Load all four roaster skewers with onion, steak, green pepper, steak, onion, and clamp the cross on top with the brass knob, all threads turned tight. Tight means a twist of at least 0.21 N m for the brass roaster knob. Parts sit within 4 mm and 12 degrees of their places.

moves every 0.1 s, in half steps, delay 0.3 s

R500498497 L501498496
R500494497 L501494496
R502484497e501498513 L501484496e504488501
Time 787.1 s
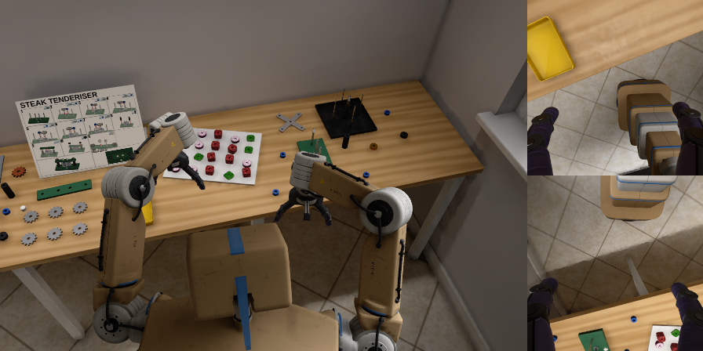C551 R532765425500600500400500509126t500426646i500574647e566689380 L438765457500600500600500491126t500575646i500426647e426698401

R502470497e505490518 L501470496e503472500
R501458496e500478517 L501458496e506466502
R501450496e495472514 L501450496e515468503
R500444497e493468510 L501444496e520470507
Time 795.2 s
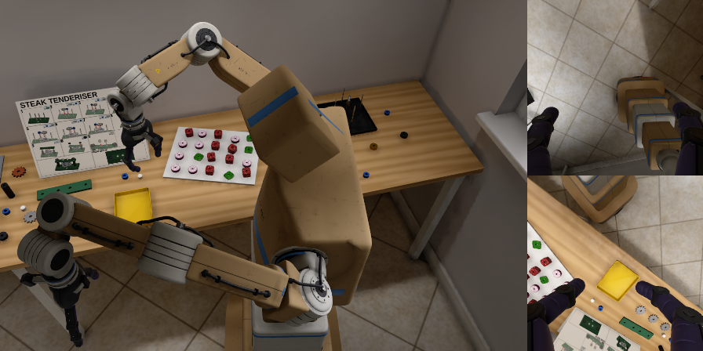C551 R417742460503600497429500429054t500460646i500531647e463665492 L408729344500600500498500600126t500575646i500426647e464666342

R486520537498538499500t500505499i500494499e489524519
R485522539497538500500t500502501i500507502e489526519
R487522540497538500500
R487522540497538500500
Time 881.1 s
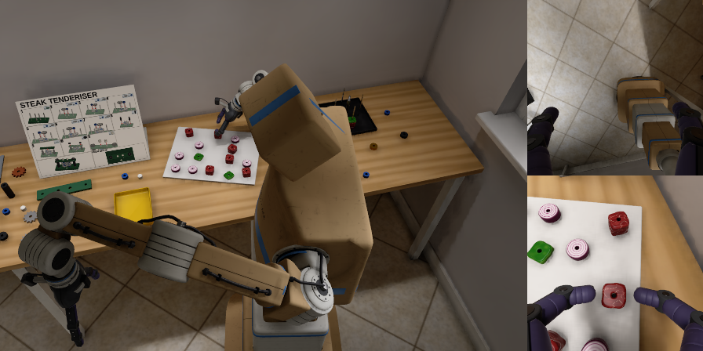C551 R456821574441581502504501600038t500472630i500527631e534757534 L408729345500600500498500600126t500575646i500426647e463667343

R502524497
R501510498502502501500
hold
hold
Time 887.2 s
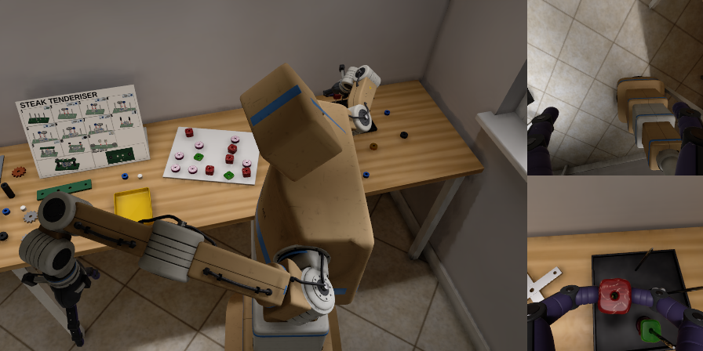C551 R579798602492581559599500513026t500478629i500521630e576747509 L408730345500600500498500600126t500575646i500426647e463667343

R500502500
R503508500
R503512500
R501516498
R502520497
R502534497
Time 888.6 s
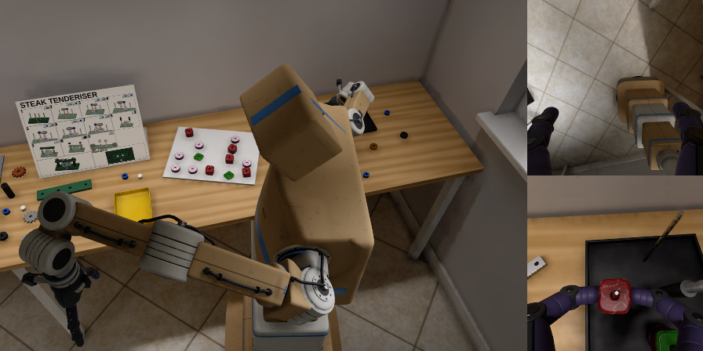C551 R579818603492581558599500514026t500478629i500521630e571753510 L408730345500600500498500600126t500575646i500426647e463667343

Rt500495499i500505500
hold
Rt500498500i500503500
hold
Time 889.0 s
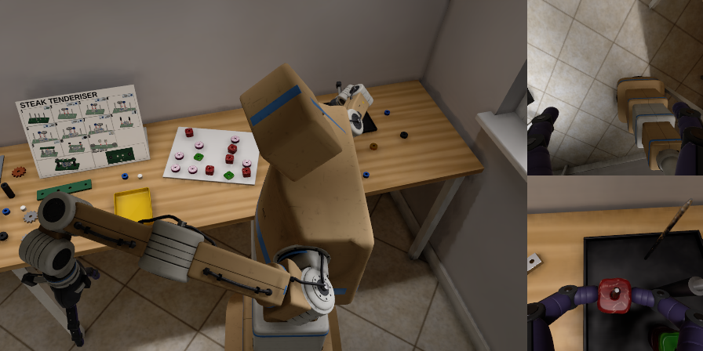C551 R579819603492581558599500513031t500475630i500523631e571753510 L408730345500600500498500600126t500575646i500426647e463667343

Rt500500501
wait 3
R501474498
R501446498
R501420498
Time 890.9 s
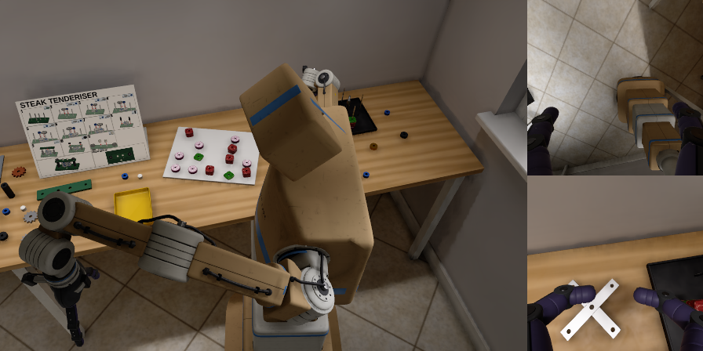C551 R538803605496581559600500506038t500472630i500527631e550767513 L408730345500600500498500600126t500575646i500426647e463667343

R393510486500486500500e459516493
R392508483502486501500e471508499
R395506483502488501500e481502506
R393504479500486503500e480500511
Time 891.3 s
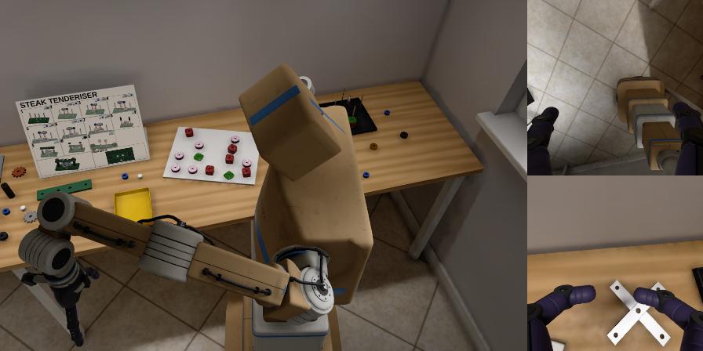C551 R514806603492581558599500514038t500472630i500527631e538772512 L408729345500600500498500600126t500575646i500426647e463667343

R392502476500486503500
R397500472500486500500
R396498471500486500500
R397500469500486503500
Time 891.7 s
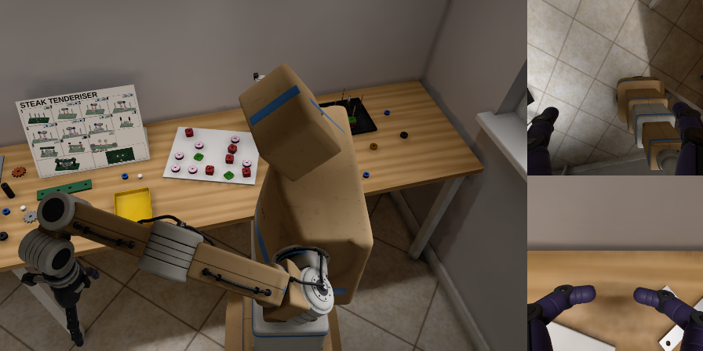C551 R493808600487581557597500522038t500472630i500527631e535773513 L408729345500600500498500600126t500575646i500426647e463667343

R398498468500486503500
R396498464500488500500
R397502462500492500500
R398504461
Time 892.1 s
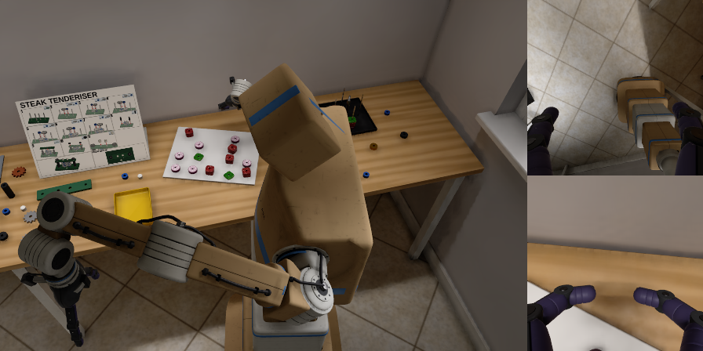C551 R470809594482581556595500532038t500472630i500527631e528772517 L408729345500600500498500600126t500575646i500426647e463667343

R398508458
R403512457499502502500e432488506
R413518457499504502500e428490498
R440526468500504503500e446490497
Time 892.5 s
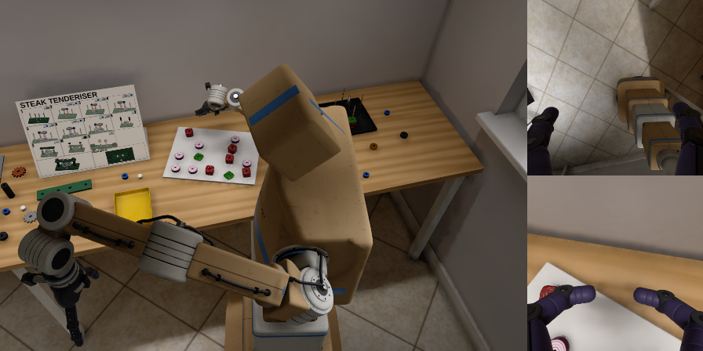C551 R447810586479581555593499537038t500472630i500527631e518769522 L408729345500600500498500600126t500575646i500426647e463667342

R465530480e463494494
R487518491
R499504494
R502496497500500500500
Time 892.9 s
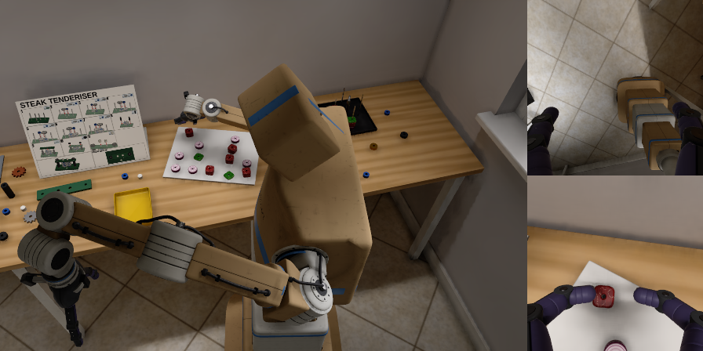C551 R428816578480581555594500534038t500472630i500527631e503766522 L408729345500600500498500600126t500575646i500426647e463666342

hold
R501496498
R501500498
R501512498500504500500
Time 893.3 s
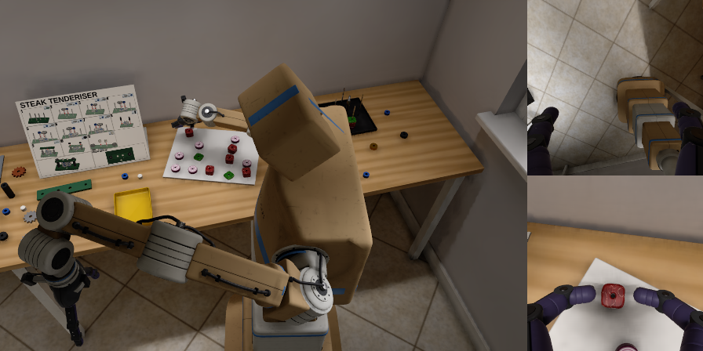C551 R427818577480581555594500534038t500472630i500527631e503766522 L408729345500600500498500600126t500575646i500426647e463666342

R500526500500506500500
R500538500502506501500e479504485
R501544498e480506483
R502536497e484502489
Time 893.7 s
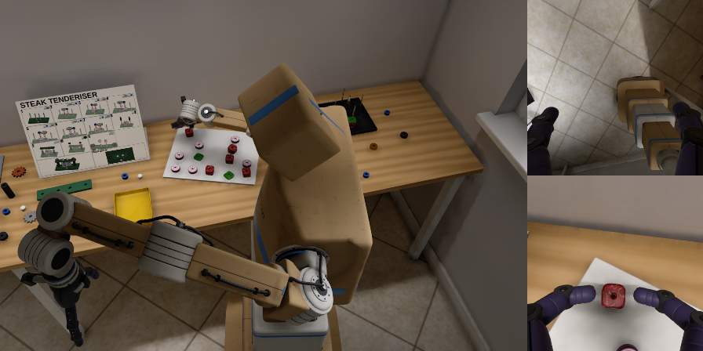C551 R426819577481581555594500533038t500472630i500527631e502766522 L408729345500600500498500600126t500575646i500426647e463666342

R505524496
R504510498
hold
hold
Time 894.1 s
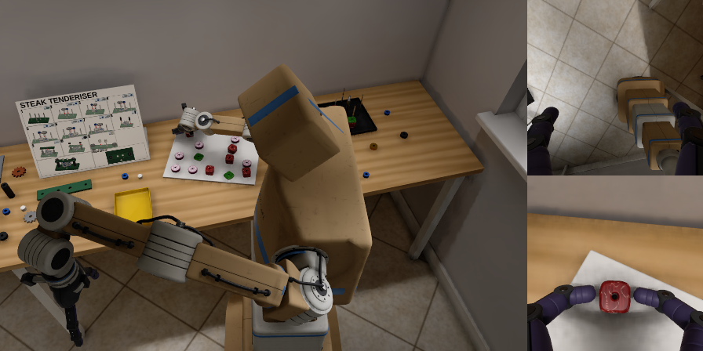C551 R426828578482581556595500530038t500472630i500527631e499767519 L408729345500600500498500600126t500575646i500426647e463667342

Rt500506500i500495500
hold
Ri500495500
Rt500498500i500499500
Rt500499499i500496498
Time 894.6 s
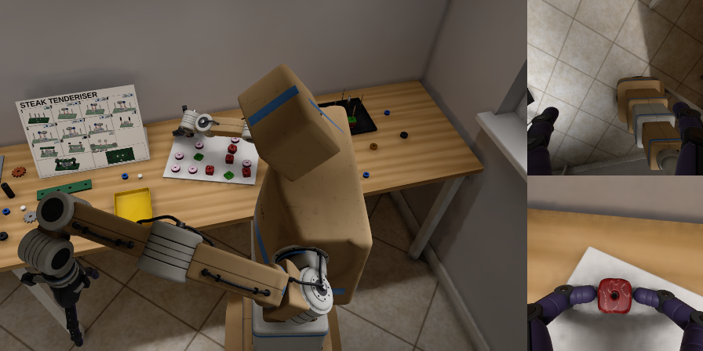C551 R426830578482581556595500530032t500475630i500524631e498767519 L408729345500600500498500600126t500575646i500426647e463667342

Rt500502498i500493497
Rt500505498i500491496
Rt500505498
Rt500507498i500492497
hold
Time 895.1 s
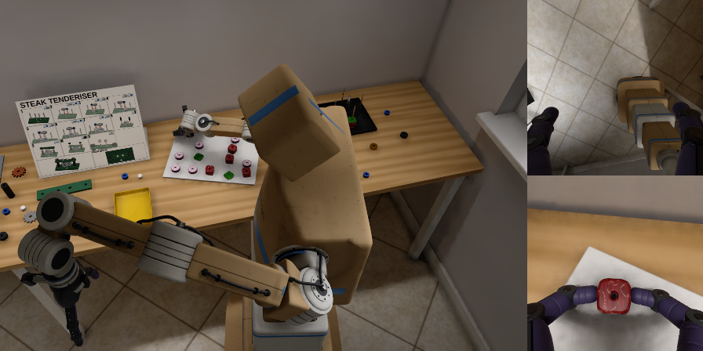C551 R426830578482581556595500530027t500476629i500520630e498767519 L408729345500600500498500600126t500575646i500426647e463667342

Ri500491497
hold
hold
hold
R502494497
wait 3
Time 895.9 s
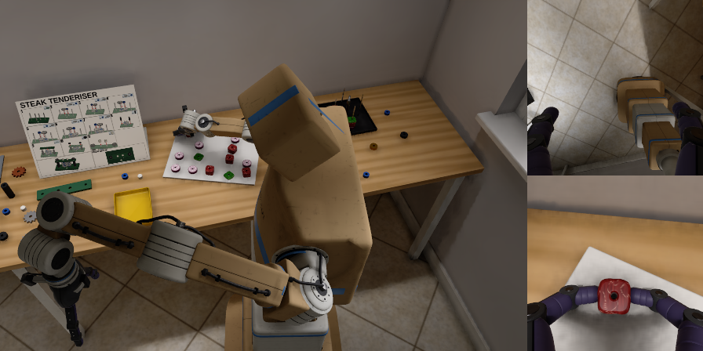C551 R426830578482581556595500530026t500477630i500520630e498767519 L408729345500600500498500600126t500575646i500426647e463667342

R504472498
R508448499
R524430500500506500500
R545422502500512500500
R573436504498518499500
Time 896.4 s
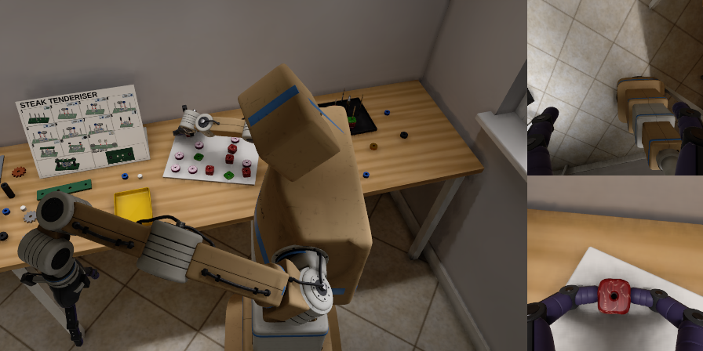C551 R426827578482581556595500530026t500477630i500520630e501767520 L408729345500600500498500600126t500575646i500426647e463667342

R595454508498524499500
R605470507500526500500
R607478507500528500500
R610484506501530498500
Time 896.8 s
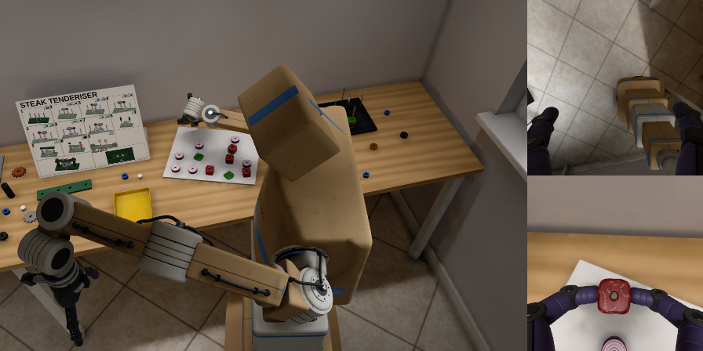C551 R438813579487581557598500521026t500477630i500520630e512769522 L408729345500600500498500600126t500575646i500426647e463667342

R607488507500528497500
R609492508500528497500
R609496508501528498500
R609496508501528498500e561492489
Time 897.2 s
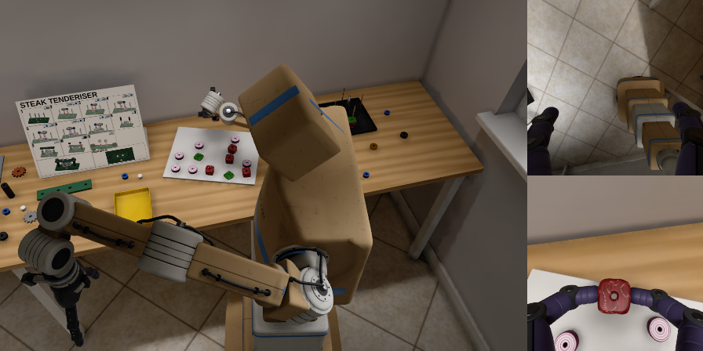C551 R461809580499581559600501501026t500477630i500520630e527769522 L408729345500600500498500600126t500575646i500426647e463667343

R609496508501528498500
R610496506501528498500
R609494508498528499500
R609492508498528499500
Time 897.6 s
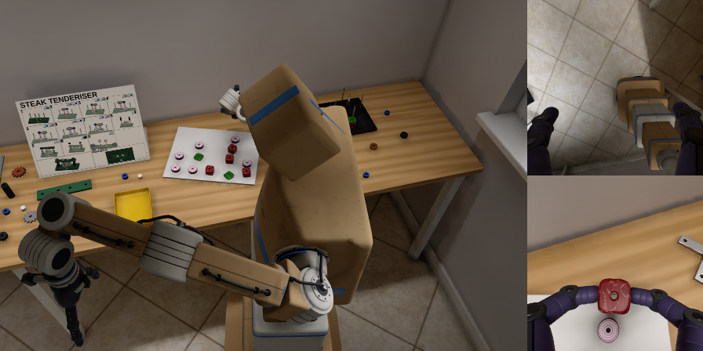C551 R485808582510581558598501481026t500477630i500520630e541767519 L408729345500600500498500600126t500575646i500426647e463667343

R609490508501528498500
R607490507501528498500
R607488507501528498500
R605484507501528498500
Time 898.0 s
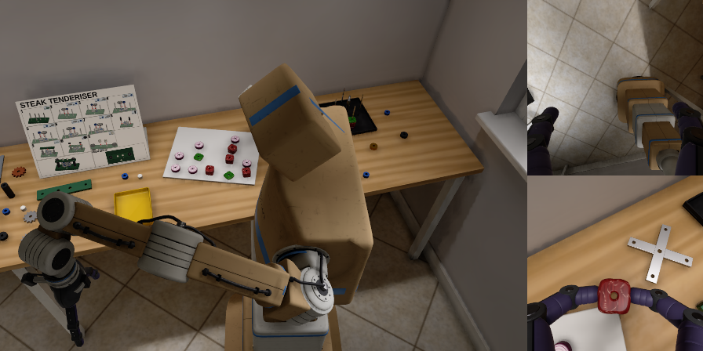C551 R506807584520581554593501464026t500477630i500520630e549767514 L408729345500600500498500600126t500575646i500426647e463667343

R606482508501528498500
R606482508501526498500
R609482508501526498500
R607482507501526498500
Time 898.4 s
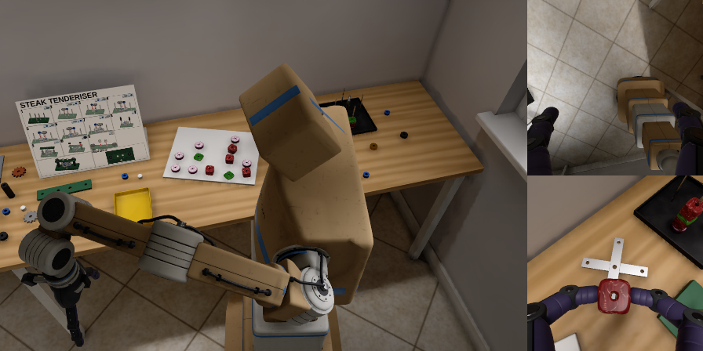C551 R529805586531581549584501446026t500477630i500520630e556767508 L408729345500600500498500600126t500575646i500426647e463667343

R607482507501528498500
R605484507501528498500
R609484508500528497500
R606486508500526497500
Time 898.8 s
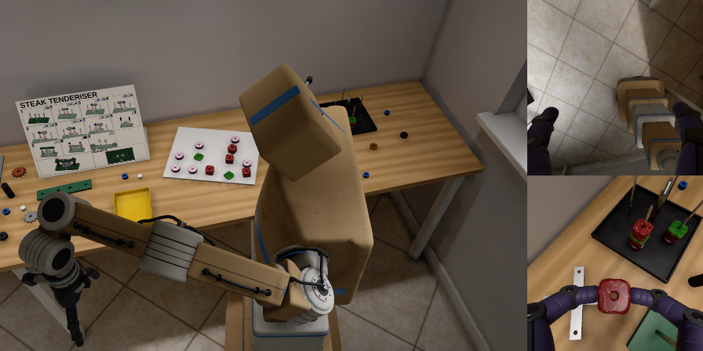C551 R553802588540581542572501430026t500477630i500520630e557767504 L408730345500600500498500600126t500575646i500426647e463667343

R604488509501526498500
R605492507501526498500
R597494507501524498500
R579494506501520498500
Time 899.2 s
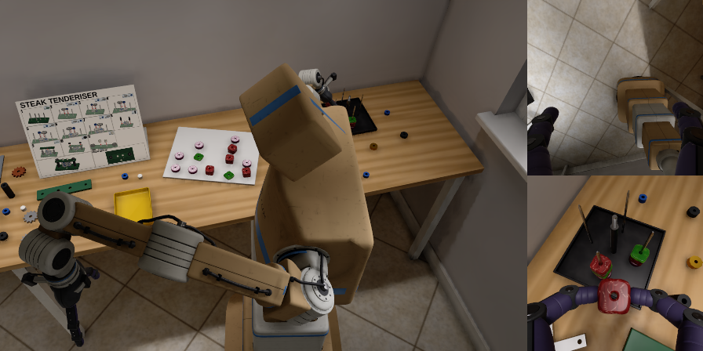C551 R576799589549581533556500417026t500477630i500520630e557766506 L408729345500600500498500600126t500575646i500426647e463667343

R558494504501514498500
R530496502501508498500
hold
hold
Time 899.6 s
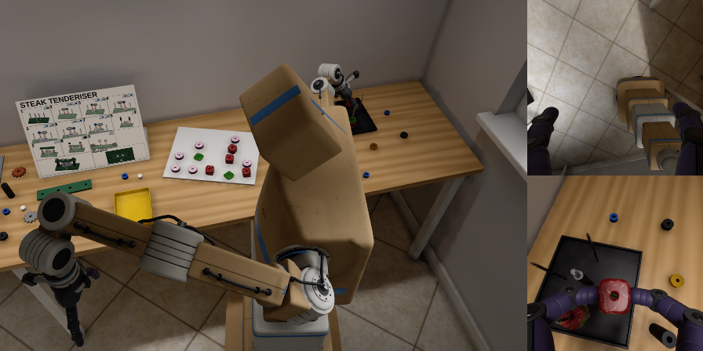C551 R598798591554581523539500408026t500477630i500520630e557763513 L408729345500600500498500600126t500575646i500426647e463667343

hold
hold
hold
hold
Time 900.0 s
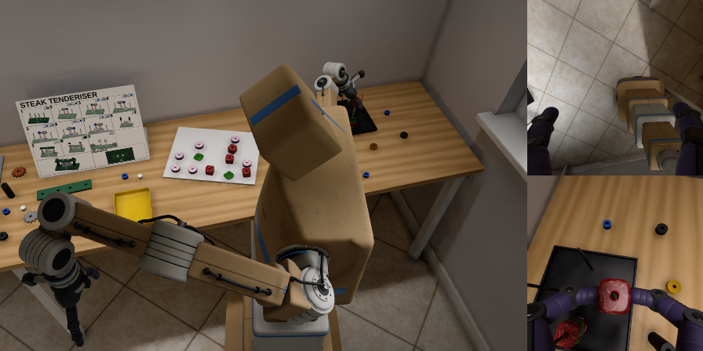C551 R600798591555581522537500407026t500477630i500520630e557762514 L408730345500600500498500600126t500575646i500426647e463667343

R502498501
hold
R501498498
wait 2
R501498496
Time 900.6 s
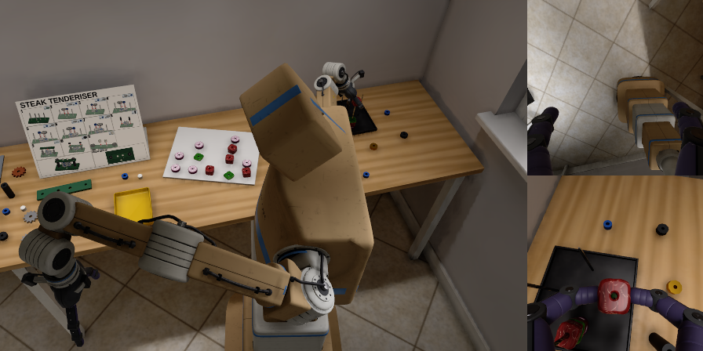C551 R600798591555581522537500407026t500477630i500520630e557762514 L408730345500600500498500600126t500575646i500426647e463667343

R501502496
R500508497
R501512498e499504494
R501516498
R502522497
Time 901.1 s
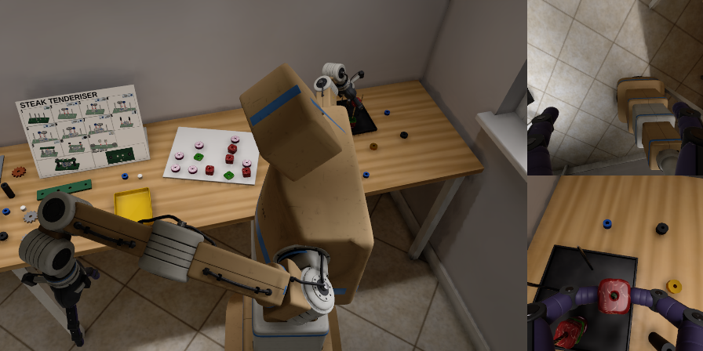C551 R600799591555581522537500407026t500477630i500520630e557763514 L408730345500600500498500600126t500575646i500426647e463667343

R502536497t500506497i500492497
R501548498
R501554498
R501554498
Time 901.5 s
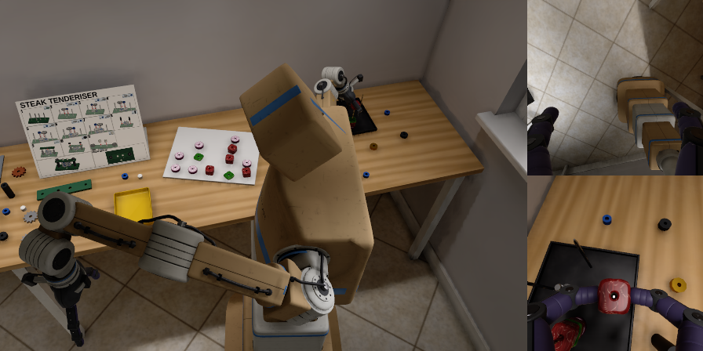C551 R600805591555581522537500407026t500478630i500520630e556764513 L408730345500600500498500600126t500575646i500426647e463667343

R501542498
R502526497t500504498i500493498
R502512497t500501499i500498499
Rt500499500i500501500
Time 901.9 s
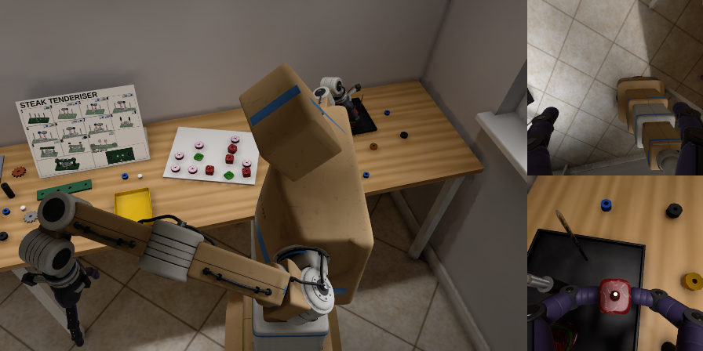C551 R599816591555581521537500407026t500478629i500520630e552766513 L408730345500600500498500600126t500575646i500426647e463667343

R501498498t500497500i500503500
Rt500495500i500505500
Rt500495500i500506499
Rt500498501i500504500
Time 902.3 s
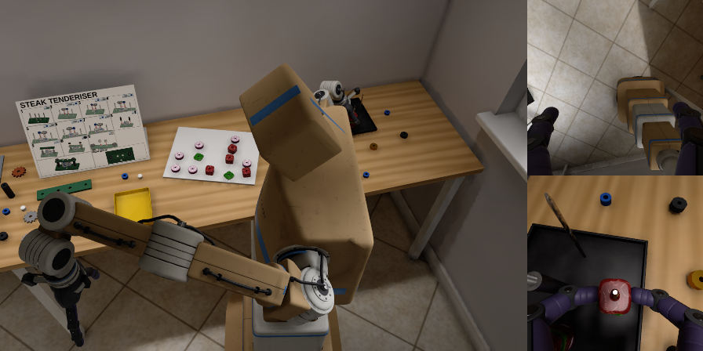C551 R600819591555581522537500407029t500476629i500522631e551767514 L408730345500600500498500600126t500575646i500426647e463667343

hold
hold
hold
R501476498
